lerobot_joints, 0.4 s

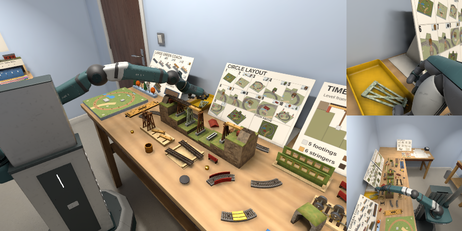R joints 107 59 48 26 45, -148 -797 66, 32 -41 -85, -78 -62 0, 31, tips 16 15 107, 16 78 107, 6 44 70. Torso joints 537. Base. Camera -940 -153 562, 74 -43 -51, -53 -84 -7
{"j1.pos": 107.0, "j2.pos": 59.0, "j3.pos": 47.8, "j4.pos": 26.1, "j5.pos": 45.3, "grip.pos": 32, "thumb_x.pos": 15.6, "thumb_y.pos": 15.3, "thumb_z.pos": 107.3, "index_x.pos": 15.9, "index_y.pos": 78.2, "index_z.pos": 107.2, "middle_x.pos": 6.0, "middle_y.pos": 44.3, "middle_z.pos": 70.4, "t1.pos": 536.9, "forward.pos": 0.0, "left.pos": 0.0, "turn_left.pos": 0.0}

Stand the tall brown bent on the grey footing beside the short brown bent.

{"j1.pos": 104.4, "j2.pos": 42.8, "j3.pos": 69.6, "j4.pos": 25.8, "j5.pos": 33.2, "grip.pos": 32, "thumb_x.pos": 15.5, "thumb_y.pos": 15.4, "thumb_z.pos": 107.1, "index_x.pos": 15.5, "index_y.pos": 77.8, "index_z.pos": 106.9, "middle_x.pos": 6.0, "middle_y.pos": 43.3, "middle_z.pos": 74.4, "t1.pos": 536.9, "forward.pos": 0.1, "left.pos": 0.0, "turn_left.pos": 0.0}
